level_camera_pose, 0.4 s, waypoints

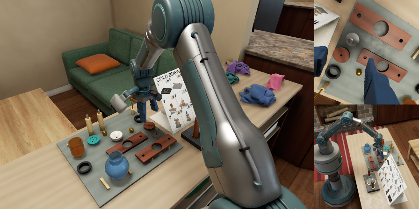R -59 573 729, 0 100 -1, -59 0 -81, 74. Base. Camera 713, 0 56 83, 100 0 0
R485643432500600499441500419074 B500500500

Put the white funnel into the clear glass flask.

R446661427500600500447500415074
